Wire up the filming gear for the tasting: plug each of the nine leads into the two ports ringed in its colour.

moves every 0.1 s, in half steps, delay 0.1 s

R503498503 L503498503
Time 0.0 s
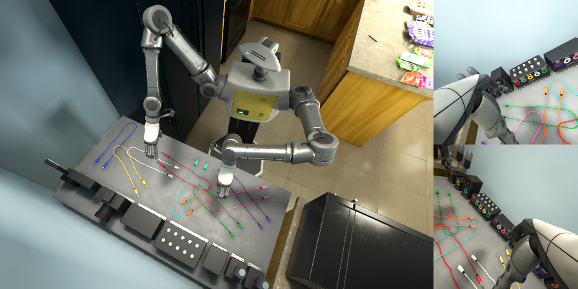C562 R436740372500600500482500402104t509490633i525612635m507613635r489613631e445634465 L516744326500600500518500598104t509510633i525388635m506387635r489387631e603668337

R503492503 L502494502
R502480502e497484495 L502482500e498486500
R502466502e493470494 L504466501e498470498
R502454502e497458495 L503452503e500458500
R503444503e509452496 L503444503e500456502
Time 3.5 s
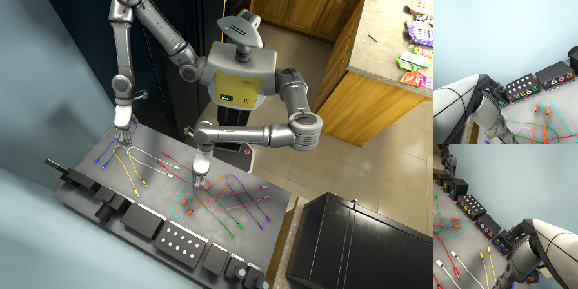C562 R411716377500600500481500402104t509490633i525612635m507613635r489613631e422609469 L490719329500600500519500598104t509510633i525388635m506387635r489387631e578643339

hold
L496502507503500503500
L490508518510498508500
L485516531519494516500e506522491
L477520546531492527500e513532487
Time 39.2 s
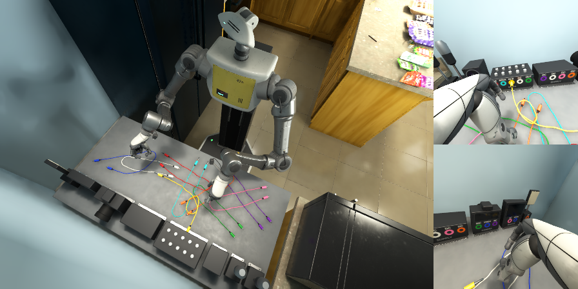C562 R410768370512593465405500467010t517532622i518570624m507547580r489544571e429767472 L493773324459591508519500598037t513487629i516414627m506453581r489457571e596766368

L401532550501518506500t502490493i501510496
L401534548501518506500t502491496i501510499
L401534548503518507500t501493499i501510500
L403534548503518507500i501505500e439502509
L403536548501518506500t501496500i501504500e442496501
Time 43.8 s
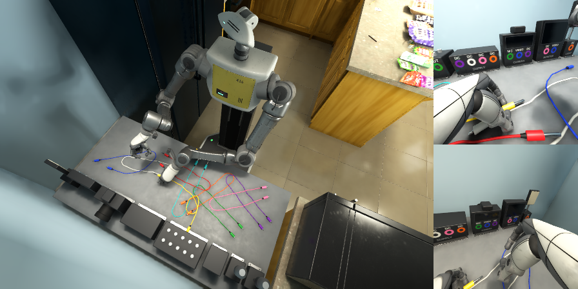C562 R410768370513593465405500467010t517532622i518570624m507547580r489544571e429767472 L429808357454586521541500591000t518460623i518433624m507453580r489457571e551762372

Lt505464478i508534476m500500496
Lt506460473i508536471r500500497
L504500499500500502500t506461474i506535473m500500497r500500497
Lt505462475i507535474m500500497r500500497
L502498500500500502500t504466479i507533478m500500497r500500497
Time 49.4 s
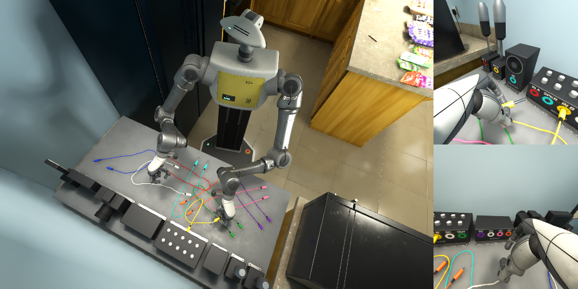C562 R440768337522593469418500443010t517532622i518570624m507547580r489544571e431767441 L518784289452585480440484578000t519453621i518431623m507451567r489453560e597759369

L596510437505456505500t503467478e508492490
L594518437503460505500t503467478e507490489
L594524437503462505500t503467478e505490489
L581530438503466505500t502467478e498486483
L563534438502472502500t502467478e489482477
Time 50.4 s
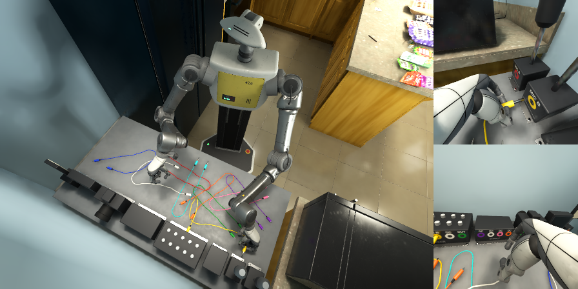C562 R440768337522593469418500443010t517532622i518570624m507547580r489544571e431767441 L546798259459584464413475543000t519453621i519431623m507451567r489453560e595753362

Lt500471482i508539473r500500499
Lt498476486i507536478m500499498r500499498
L498498502500502498500t497481490i506532483m500499497
L490498498502504498500t495485493i505528487m500500498r500499498
L486496497504506499500t494486493i504525488m500501500r501500500
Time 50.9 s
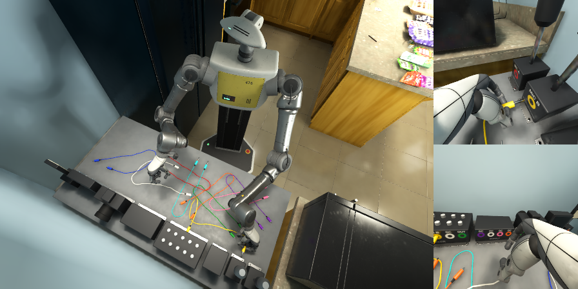C562 R440768337522593469418500443010t517532622i518570624m507547580r489544571e431767441 L545798259459585465413476543000t518457622i519434623m507450565r489453559e593752361

L486494497505506497500t495482492i504522488m500501502r500500501
L490496498t496479491
Lt495479490i502519489
L502498502500502500500t495479490m500500501
Lt495479490
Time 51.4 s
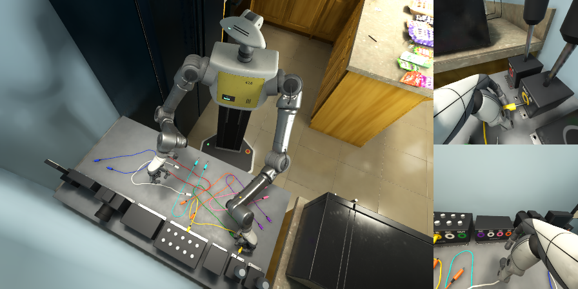C562 R440768337522593469418500443010t517532622i518570624m507547580r489544571e431767441 L543797258460586469414476545000t518459622i522436623m507451567r489453560e591750360

Lt495480491i500518490
Lt495480491
Lt495480491
L502498502498498502500t494480490i501519489
Lt494479490
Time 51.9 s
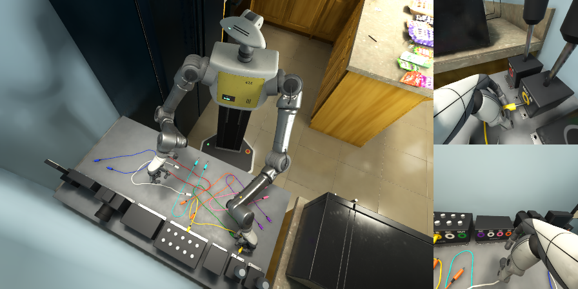C562 R440768337522593469418500443010t517532622i518570624m507547580r489544571e431767441 L543797258459586468414476545000t518459622i521436623m507451567r489453560e591750360

Lt494480490
Lt494480491i500518490
Lt494480491
Lt494480491
Lt494479490i504520488
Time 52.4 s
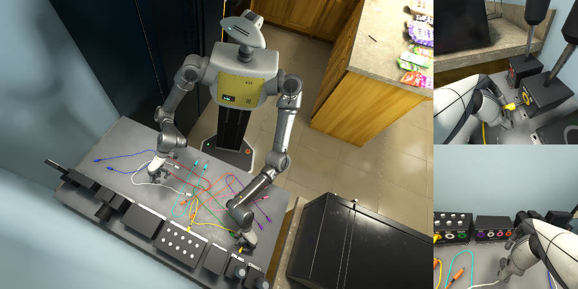C562 R440768337522593469418500443010t517532622i518570624m507547580r489544571e431767441 L543797258459585468414476545000t518459622i519436623m507451567r489453560e591751360

L504496501t493479490
L508496500502496498500t494479490
L511496498502492498500t493479491i502520489
L505496497t494479490i502519489
L501498496t493479490
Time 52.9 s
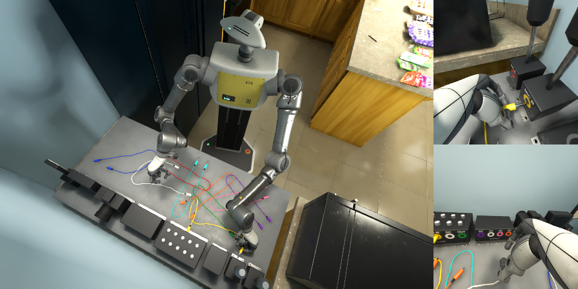C562 R440768337522593469418500443010t517532622i518570624m507547580r489544571e431767441 L544797257461586467412476541000t518459622i521436623m507451567r489453560e590750359

L501498496t494479490
L501498494t494479491i503520489
L498498491t494479491
L495498493t494479491
L498496498t494479490
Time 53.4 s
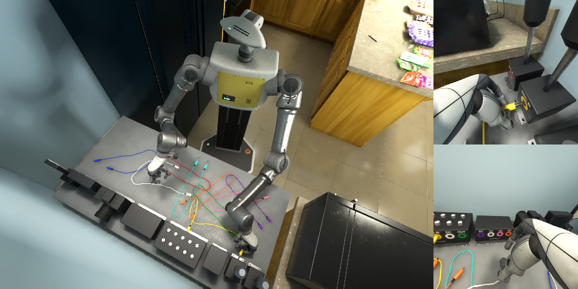C562 R440768337522593469418500443010t517532622i518570624m507547580r489544571e431767441 L543797255461586467412476541000t518459622i520436623m507451567r489453560e588748358

Lt494479490
L502498502t494479490
Lt495476488i504523486r500501501
L500498500t494479491i503520489r500501500
L498498491t493479491
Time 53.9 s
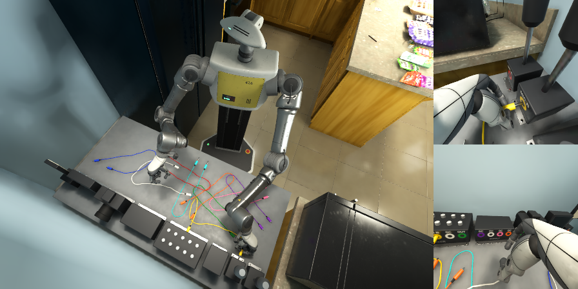C562 R440768337522593469418500443010t517532622i518570624m507547580r489544571e431767441 L543797255461586467412476541000t518459622i519436623m507451567r489453560e587748358

L495498485t494479490
L492498482t494478489i504521487
L490498481t495473487i505525484
L490496479t496470484i506529480
L491496477t497466481i506531477
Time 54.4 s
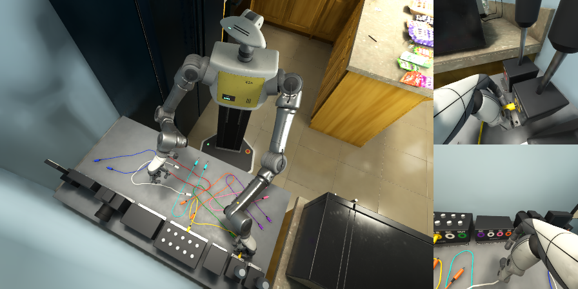C562 R440768337522593469418500443010t517532622i518570624m507547580r489544571e431767441 L541797251461586467412476541000t518459622i519436623m507451567r489454560e583744355

L493498484t498463478i507534474
L495496487t506460474i508535472
Lt506460475i508535473
Lt506460475
Lt506461475
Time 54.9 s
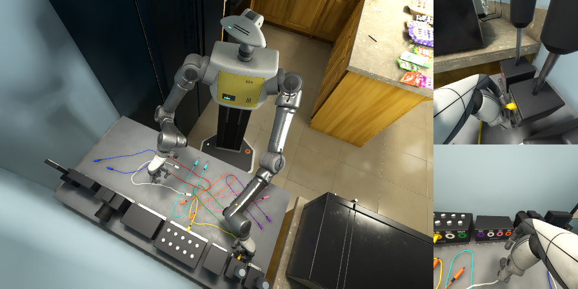C562 R440768338522593469418500443010t517532622i518570624m507547580r489544571e431767441 L540797250461586467412476541000t518458621i519436622m507451567r489454560e580741354

Lt506461475
L498496489t506461475
L501496496t506461475
L504496501t506461475
L505496503t506462475
Lt506462475
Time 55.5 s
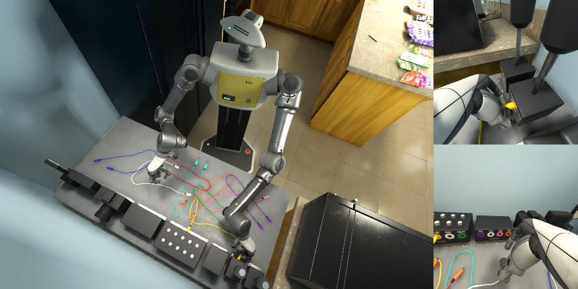C562 R440768337522593469418500443010t517532622i518570624m507547580r489544571e431767441 L540797250461586467412476541000t519456621i519434622m507451567r489454560e581743354

L506498501t505463475
Lt505463475i509538472
L506498501t505463475
Lt505463475
L503498503t505463475
Lt505463475
Lt505463475
Lt505463475
L503498503t505463475
Lt505464475
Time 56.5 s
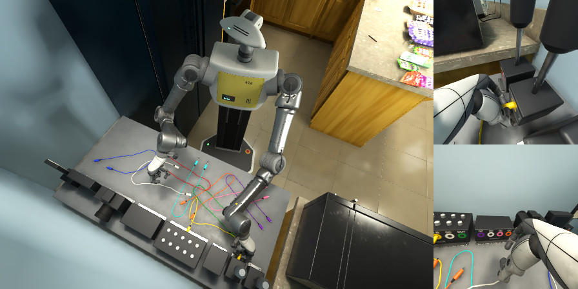C562 R440768337522593469418500443010t517532622i518570624m507547580r489544571e431767441 L540797250461586467412476542000t519455621i519433622m507451567r489454560e582743355

Lt505464475
Lt505464475
R499498504500502500500 Lt504470482i507533479
R474506515500512500500 L506498501t501488494i502515494
R442514530498524500500 L508498502498500502500t500501500i500500501
R419520541496538499500 Li500499500
R408522547496548499500e510508539 L505498503i500498500
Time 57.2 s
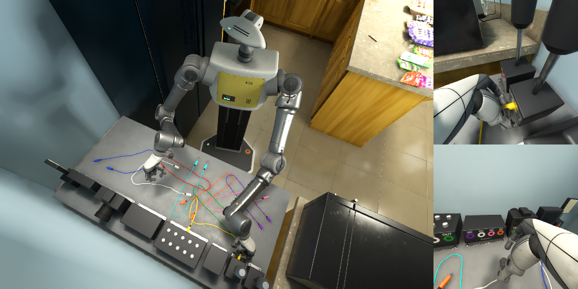C562 R428771343517592465409501458010t517532622i518570624m507547580r489544571e432769448 L540797250461586466412476542001t518458622i518432623m507451567r489454560e582744355

R403522548496554499500e512508529 Lt500499499
R399522549496560501500e516510518 Lt500500499i500497500
R401522550498564502500e520510504 Lt500502499i500496500
R403518548498564502500e519510490 L503496503t500502499
R404516546495566503500e516508481 L507470516i500499500
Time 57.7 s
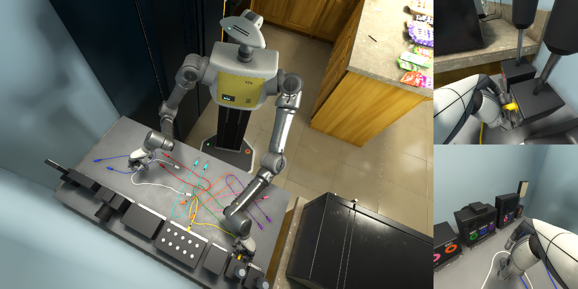C562 R403777354499591458400501506010t517532622i518570624m507547580r489544571e435770453 L541797250461586466412476542005t518460622i518429623m507451567r489454560e583744355

R404518544495568505500e512504472 L513438534502504498500i500502499
R404516544497566505500e504500462 L531430556501512494500t500503501i500502500m500501505r500502504
R406516547497566503500e500498455 L546440578500522490500t499506501m500502508r500501505
R406518545497566503500e494492452 L556450590499528487500t499506501i500501501m500502508r500500507
R402522544499564506500e487486446 L561456595499532485500m500501507r501501506
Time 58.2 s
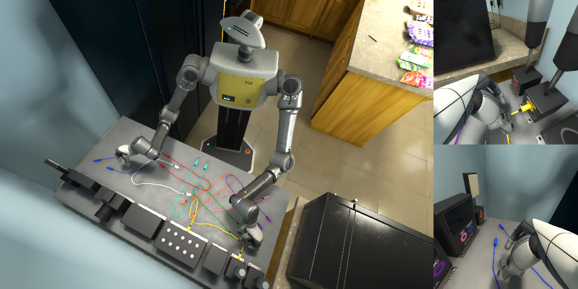C562 R372783369470589465426501567010t517532622i518570624m507547580r489544571e437771444 L550782267463588471417482554008t517466622i518430623m507453575r489455565e602753363

R400526543499562506500e482482445 L560460597497534485500m500500505r501501505
R403530542499558506500e475478445 L560462597497536485500t500501500r500502504
R414530538499550504500e472474451 L560462597497536485500r500501503
R425528534499540504500 L559462595497532487500m500500501
R438520529499530504500 L553466585496526489500e586492548
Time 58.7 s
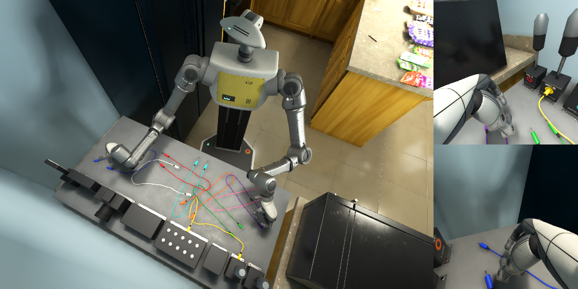C562 R347792380454587484467500594010t517532622i518570624m507547580r489544571e431765432 L567771292467592478436496577010t517468622i518430624m507453579r489457571e630757377

R452516522500522502500 L545472574496520491500e573488541
R473508512500512502500 L529482545499512496500e542492524
hold
hold
hold
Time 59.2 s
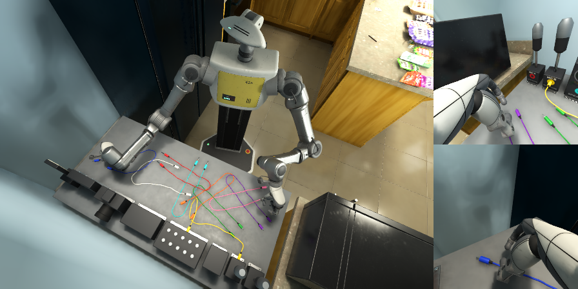C562 R340794384451587488477500597010t517532622i518570624m507547580r489544571e428762429 L573768302469593479444500583010t517468622i518430624m507453580r489457571e640756383

hold
hold
hold
L503498503
hold
hold
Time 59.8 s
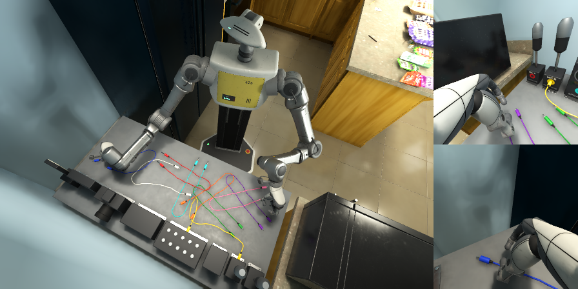C562 R340794384451587488477500597010t517532622i518570624m507547580r489544571e428762429 L573767302469593479444500583010t517468622i518430624m507453580r489457571e640756383

R479516495
R456534488
R452536487
R461532489
R477528495
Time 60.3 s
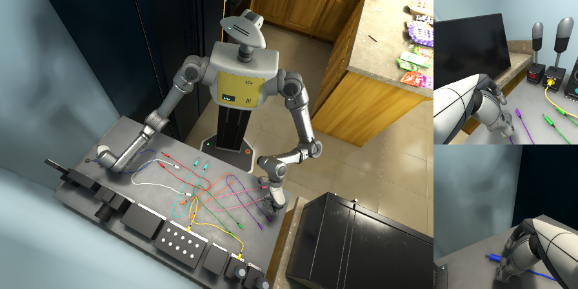C562 R330803381452587489477500597010t517532622i518570624m507547580r489544571e423757422 L573768302469593479444500583010t517468622i518430624m507453580r489457571e641756383

R488524499
R496520501
R502516502
R504508501
hold
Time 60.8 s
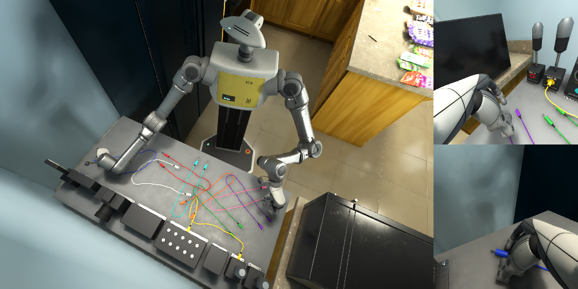C562 R328808381451587488477500597010t517532622i518570624m507547580r489544571e423756420 L573767302469593479444500583010t517468622i518430624m507453580r489457571e641756383

hold
R502498500500500502500t500503500i500496500
Rt501505500i501495500
R502498502i501495500
Rt501505500i501495500
R502498502t500504500i500495500
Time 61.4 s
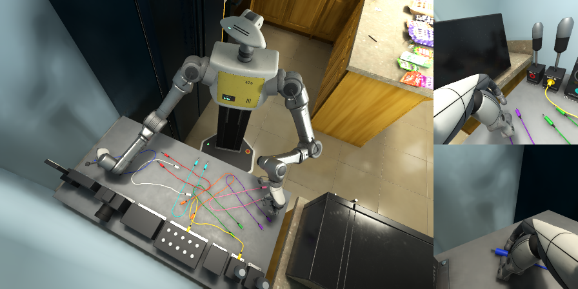C562 R328808380451586488477500597004t517536622i519565624m507547580r489544571e423756420 L573768302469593479444500583010t517468622i518430624m507453580r489457571e641756383

Rt500501500i500499500
Rt501515494i502485492m500500498r500500498
Rt503530484i506473480m500500496r500500497
Rt505539476i509465470r500500497
Rt504534481i507469476m500500497r500500497
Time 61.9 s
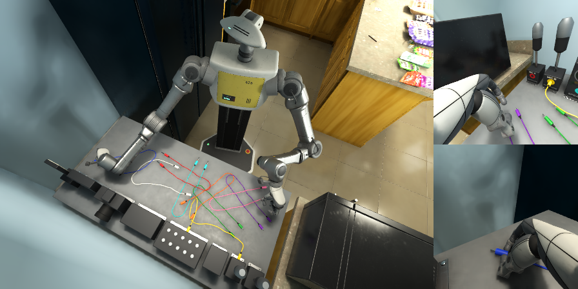C562 R328808380451586488477500597000t518539621i519562623m507547578r489544570e423756420 L573768302469593479444500583010t517468622i518430624m507453580r489457571e641756383

Rt503529486i506473482m500500497r500500497
Rt502523489i505476486m500500497r500500497
R502492502t501518492i503481490m500500497r500501497
R503474503t501517493i503482491m500500497r500501497
R508452502t501517493m500500497r500501497
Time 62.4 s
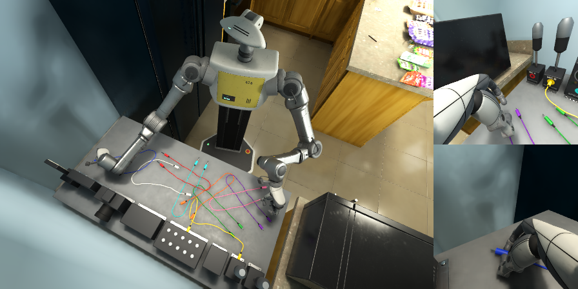C562 R328807381451586488477500597000t518540621i520562623m507547573r489544565e423756421 L573767302469593479444500583010t517468622i518430624m507453580r489457571e641756383

R522434501t501517493m500500497r500501497
R541422499500498500500t502522490i502479487m500500497r500501497
R567410494496496501500t503526487i503475484m500501498r500501498e519524527
R590404493493494503500t504530484i504472480r500501499e532532523
R604402492491494504500t504533481i507469477m500502499e567540492
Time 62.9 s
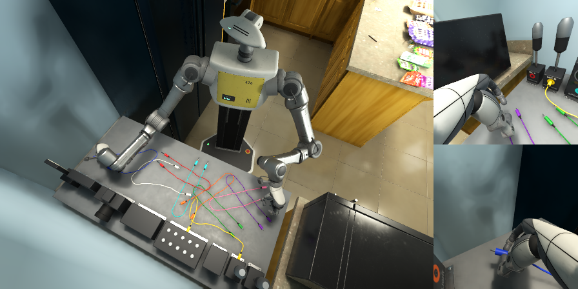C562 R337790380451586486475502597000t518540622i519562623m507547569r489546561e426760426 L573768302469593479444500583010t517468622i518430624m507453580r489457571e641756383

R609404489488494506500t505536478i508467474e600540455
R611408488488494508500t505537477i508466472e618530432
R610408486490496508500t505537477e602516437
R598404475490496508500t505536477
R581398459486494509500t505536478
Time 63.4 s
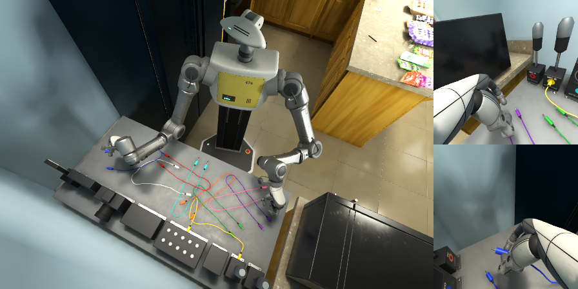C562 R366764376447581473468510594000t518541621i519563622m507549568r489546560e450769417 L574768302469593479444500583010t517468622i518430624m507453580r489457571e640756383

R554392440483492511500t505535478e532468421
R531388427483492513500t505535478e520454410
R516378430480492514500t505534478i509463472e495446419
R508372444478492516500t505534478e480446432
R503366466476492517500t505534478
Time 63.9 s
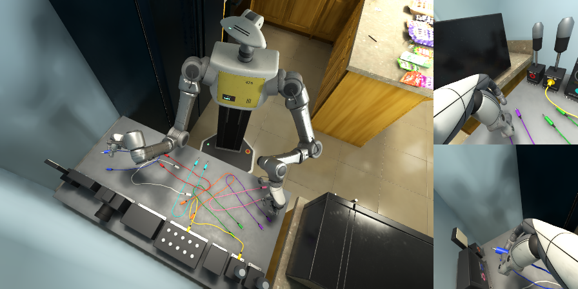C562 R379730357441567456459522589000t518542621i519564622m507549568r489546560e454757394 L574768302469593479444500583010t517468622i518430624m507453580r489457571e641756383

R502362484473492519500t504534478e496442436
R499360494473492521500t504534478e500440436
R500360498475492521500t504534478e508434434
R503362503475492521500t504534478e507432440
R507364504474492523500t504534478e517426440
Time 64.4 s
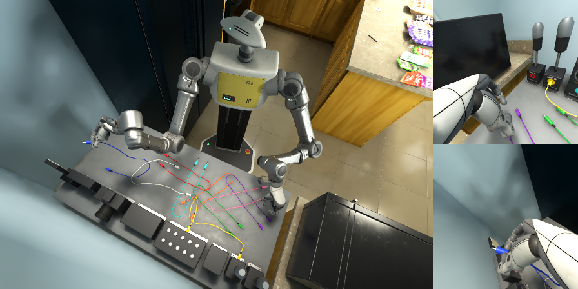C562 R379691352435544438448533578000t518542621i519564622m507549568r489546560e453739376 L574768302469593479444500583010t517468622i518430624m507453580r489457571e641756383

R514364509474492523500t504534478e514426446
R523366515475494521500t504534479e508426453
R535368526477494521500t504534479e523422454
R545374539479494522500t504534478e523422460
R552380551479494520500t504534478e518420465
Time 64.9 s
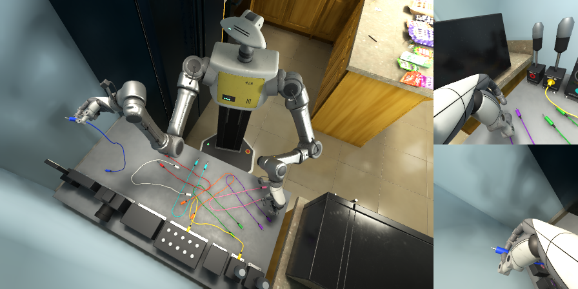C562 R384657355434518427436538567000t518542621i519565622m507549568r489546560e456721365 L573767302469593479444500583010t517468622i518430624m507453580r489457571e641756383

R553384557482494518500t504534478e531408464
R551384556482494518500t504534478
R548378552482496518500t504534478e526398475
R534372538484496517500t504534478e533392479
R521366525484496517500t504534478e525392487
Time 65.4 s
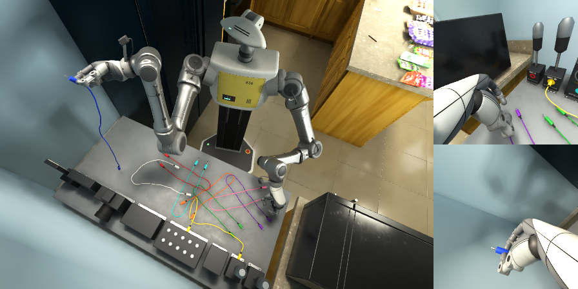C562 R398623368437493423426536557000t518542621i519565622m507549568r489546560e462694355 L574768302469593479444500583010t517468622i518430624m507453580r489457571e641756383

R511364515484496517500t504534478e504402499
R502366509484498515500t504534478e490412506
R497378503487498513500t504534478
R498400502491498512500t503534478
R500442502494498507500t503534478
